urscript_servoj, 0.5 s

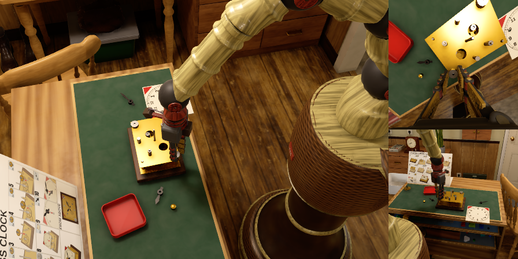R joints -4 22 37 90 0 31 -158, 581 41 114, 0 0 -100, -31 -95 0, 23. Torso joints 385. Base. Camera 556 718 1220, -3 -57 -82, -100 1 3
servoj([-0.0721, 0.3758, 0.6506, 1.5638, 0.0046, 0.5497, -2.7605])
rq_move(211)
set_torso([0.385])
set_base([0.000, 0.000, 0.0000])

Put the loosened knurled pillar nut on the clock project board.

servoj([-0.0699, 0.3720, 0.6517, 1.5661, 0.0137, 0.5468, -2.8894])
rq_move(229)
